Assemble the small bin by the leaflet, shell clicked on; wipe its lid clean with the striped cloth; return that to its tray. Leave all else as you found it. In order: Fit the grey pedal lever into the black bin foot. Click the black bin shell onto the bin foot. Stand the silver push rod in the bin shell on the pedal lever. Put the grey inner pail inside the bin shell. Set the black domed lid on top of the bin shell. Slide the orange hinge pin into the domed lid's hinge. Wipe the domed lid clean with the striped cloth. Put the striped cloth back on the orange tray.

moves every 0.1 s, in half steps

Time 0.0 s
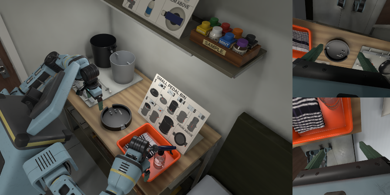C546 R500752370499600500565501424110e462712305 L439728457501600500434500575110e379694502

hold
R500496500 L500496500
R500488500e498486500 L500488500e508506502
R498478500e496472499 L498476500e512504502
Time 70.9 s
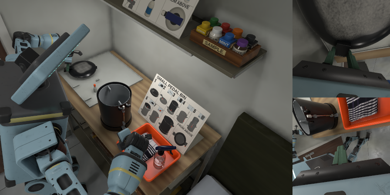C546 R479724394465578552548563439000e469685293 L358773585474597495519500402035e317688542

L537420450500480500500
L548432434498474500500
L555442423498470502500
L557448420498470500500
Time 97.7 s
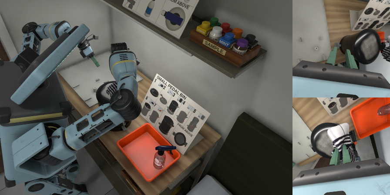C546 R473698465502600500544499410010e486652389 L435710519547588491534472410027e337676549

R442522572500500502500
R453550558499500504500 L500502500
R472562535
R491572513
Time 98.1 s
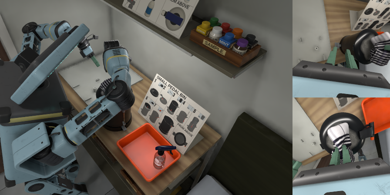C546 R463707478500600499544499410010e480656402 L435710520547588491534472410027e337676549

R500560500
R500542498
R500530498
R500526500e502506500
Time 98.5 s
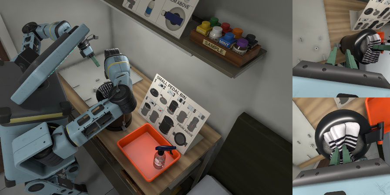C546 R463717478500600500544500410010e483662402 L435710519547588491534472410027e337676549

R500516500
hold
hold
hold
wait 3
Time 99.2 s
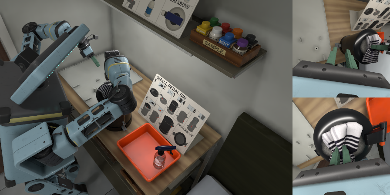C546 R463719478500600500545500410010e483662402 L435710519547588491534472410027e337676549

R501504484
R504506470
R524506474
R545506491
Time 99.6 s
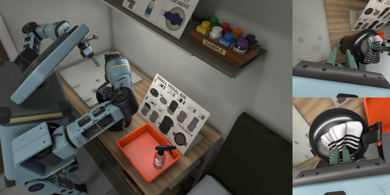C546 R464720474500600500545500411010e485662398 L435710519547588491534472410027e337676549

R549508522
R537508548
R507508563
R479508563e459508559
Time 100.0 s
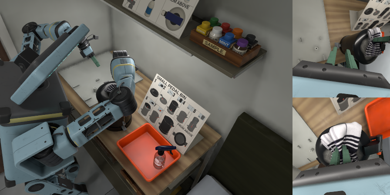C546 R472720482499600500544500410010e482665405 L435710519547588491534472410027e337676549

R453508548e462500547
R439506528
R432506502
R435506478
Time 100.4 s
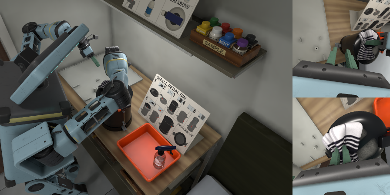C546 R460720488501600500544500410010e476664412 L435710519547588491534472410027e337676549

R446504454
R463506439
R487506434e530484455
R510504433
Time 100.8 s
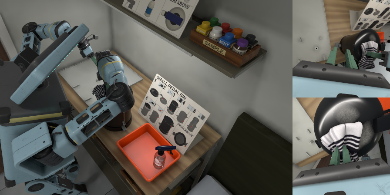C546 R452720477501600501545501410010e481661404 L435710519547588490534472410027e337676549

R533506439
R550506453
R564506474
R570506496
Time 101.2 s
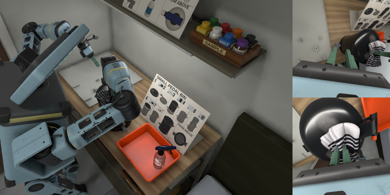C546 R462720467500600501545501411010e487661394 L435710519547588491534472410027e337676549

R567506522
R557508540
R535508556e477506544
R515506566e466504558
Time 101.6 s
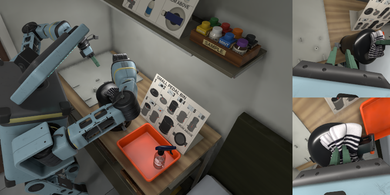C546 R473720475499600500544500410010e486663398 L435710519547588491534472410027e337676549

R490506567
R471508561
R450506547
R435506527
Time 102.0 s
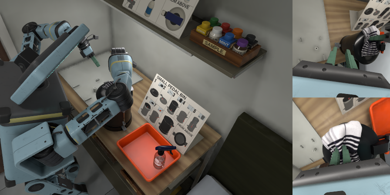C546 R468720487500600500544500410010e478665410 L435710519547588491534472410027e337676549

R432506502
R433506480
R445506458e512482480
R461504443e521480468
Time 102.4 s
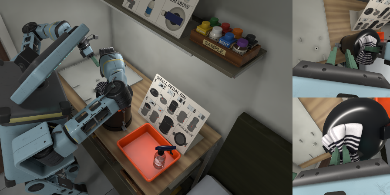C546 R455720484501600501545500410010e477662409 L435710519547588490534472410027e337676549

R483504433
R502504433
R509506457
hold
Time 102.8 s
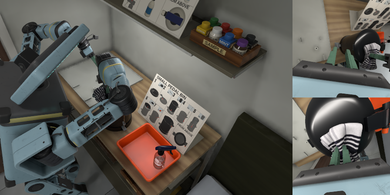C546 R453720472500600501545501410010e483660400 L435710519547588491534472410027e337676549

hold
hold
R500482498
R500458498
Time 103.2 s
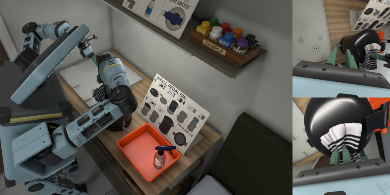C546 R453719472500600500545500410010e483660400 L435710519547588491534472410027e337676549

R507430493
R517414485
R537424467500500498500e507462458
R560446449501500496500e519470437
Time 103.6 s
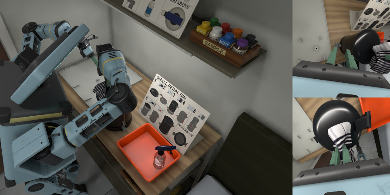C546 R457703468501600500544500410010e483653395 L435710519547588491534472410027e337676549

R575470436501500496500e529488426
R580488431501500496500e535504417
R580498431501500496500e531506417
R580502431501500496500 Le500500502
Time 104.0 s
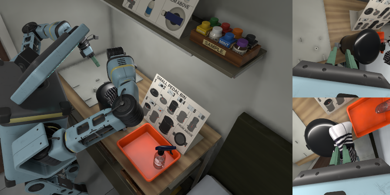C546 R474699453503600501544500410010e490652377 L435710519547588490534472410027e337677549

R577502432
R578510430501500496500
R577532432501500496500
R572540437503500495500
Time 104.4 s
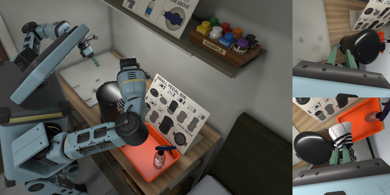C546 R491702439506600503545500411010e494656360 L435710519547588490534472410027e337676549

R565558444503500495500
R554574454501500494500
R540588465501502496500e508540461
R530594475503502496500e506540469
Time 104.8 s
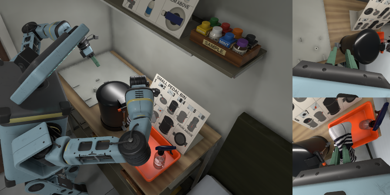C546 R503717428509600504544500410010e497665348 L435710519547588491534472410027e337676549

R520598484503500495500e508546481
R510604490e508548489
R507606493501500496500e507546497
R507604495e506548501
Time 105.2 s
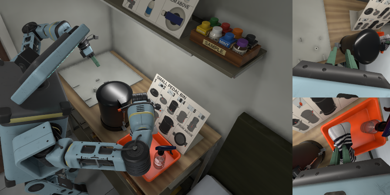C546 R506739425512599506545500411010e498675345 L435710519547588491534472410027e337676549

R505604495503500496500e504548501
R505604495503500496500e504548503
R505600495503500496500e503548507
R503598495503502496500e500548508
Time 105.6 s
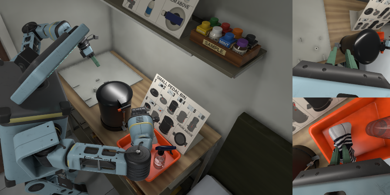C546 R507762424514599507545500411010e499686346 L435710519547588491534472410027e337676549

R503580496
R502560498500500498500
R500546498
R500534500
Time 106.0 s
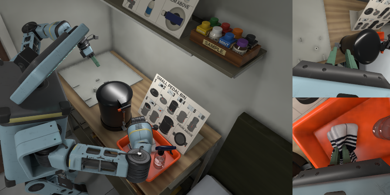C546 R508777424516599507544500410010e499693348 L435710519547588491534472410027e337676549

R500518502
R498508500
hold
hold
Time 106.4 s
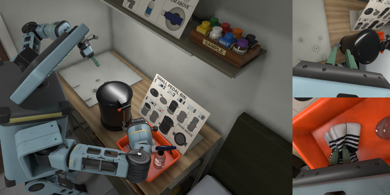C546 R508779424516598507545500410010e499695348 L435710519547588491534472410027e337676549

R500500500500500500540
R502500500500500500540
R502500500500500500540
R500500500500500500539
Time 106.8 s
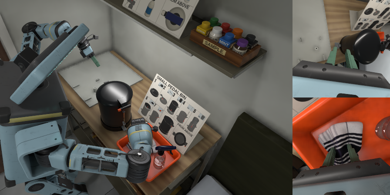C546 R508779424516598507545500410046e499695348 L435710519547588491534472410027e337676549

hold
hold
hold
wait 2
R500480500
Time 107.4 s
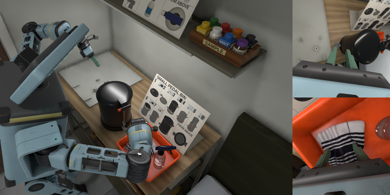C546 R508779424516598507545500410070e499695348 L435710519547588491534472410027e337676549

R500456500
R500432500e502462488
R500416500e501454486
R500404500e499450485
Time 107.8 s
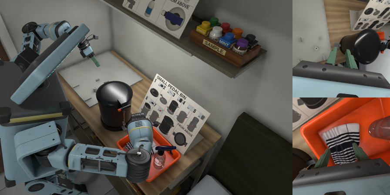C546 R508768424516598507545500410070e499688346 L435710519547588491534472410027e337676549

R502402502e498452489
R500408500e496456489
R500416500e496460491
R500432500
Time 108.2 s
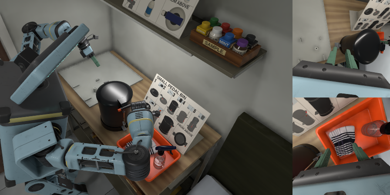C546 R508747424516598508544500410070e498678343 L435710519547588491534472410027e337676549

R500458500
R502476502
hold
R500500500
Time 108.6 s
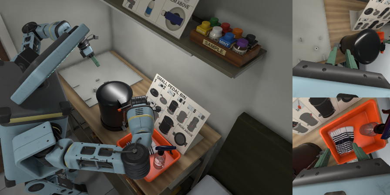C546 R508739424516599507544500410070e498675343 L435710519547588491534472410027e337676549

hold
hold
hold
hold
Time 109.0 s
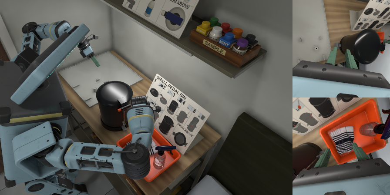C546 R508739424516599507544500410070e498675343 L435710519547588491534472410027e337676549

hold
hold
hold
hold
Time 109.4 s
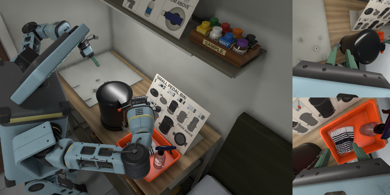C546 R508739424516599507544500410070e498675343 L435710519547588491534472410027e337676549

done
